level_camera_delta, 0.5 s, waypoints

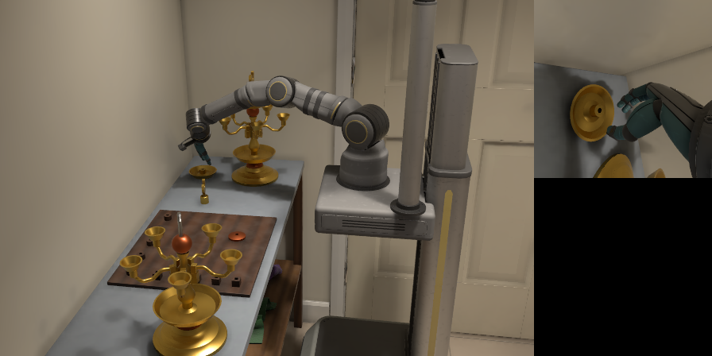R -224 801 1918, 31 94 12, -35 0 94, 36, tips 13 15 104, 20 64 105, 6 64 105. Base. Camera 857, -1 42 91, 100 2 0

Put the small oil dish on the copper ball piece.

R482535492500500500501t500500500i500499500m500499500 B500500500
